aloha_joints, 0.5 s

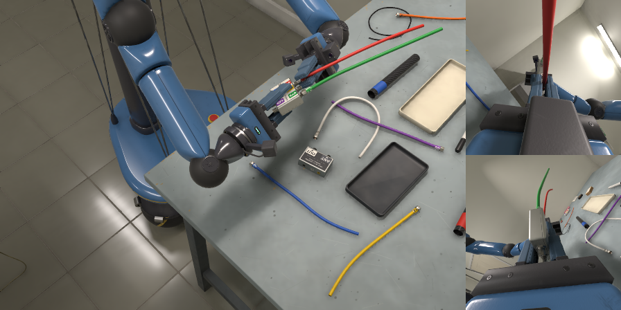R joints 20 29 40 94 -104 120, 572 -161 222, 14 98 15, 66 2 -75, 24. L joints -14 24 45 115 -72 -72, 576 -105 227, 21 -94 26, -71 3 71, 10. Torso joints 775. Base. Camera 876 -721 932, -35 44 -83, 79 61 -1
[-0.242, 0.413, 0.780, 2.004, -1.259, -1.259, 0.11, 0.341, 0.498, 0.706, 1.641, -1.812, 2.087, 0.26, 0.775, 0.000, 0.000, 0.000]

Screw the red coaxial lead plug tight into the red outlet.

[-0.244, 0.413, 0.774, 2.014, -1.263, -1.265, 0.00, 0.340, 0.497, 0.707, 1.642, -1.813, 2.085, 0.01, 0.775, 0.000, 0.000, 0.000]
